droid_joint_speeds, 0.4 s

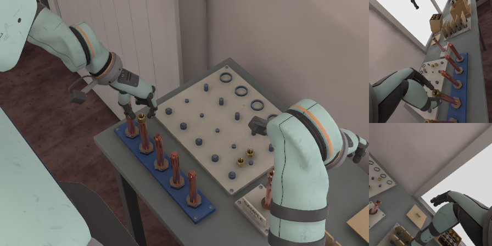R joints 31 13 -18 121 62 -142 86, 449 -130 269, 0 0 -100, 100 0 0, 81, tips 13 -10 103, 18 89 104, 3 90 105. L joints 30 80 -65 124 49 -35 41, 348 258 120, 0 0 -100, -78 63 0, 12, tips 15 -22 104, 13 -57 105, 6 -38 53. Torso joints 376. Base. Camera 2 -404 998, 35 52 -78, 80 -61 -4

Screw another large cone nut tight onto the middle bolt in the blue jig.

[0.00, 0.00, 0.00, 0.00, 0.00, 0.00, 0.00, 0.00, 0.000, 0.000, 0.000, 0.000, 0.000, 0.000, 0.000, 0.000, 0.000, 0.02, 0.03, 0.00, 0.03, 0.03, -0.01, 0.00, 0.79, 0.000, 0.000, 0.000, 0.000, 0.000, 0.000, -0.002, 0.001, 0.014, 0.000, 0.000, 0.000, 0.000]
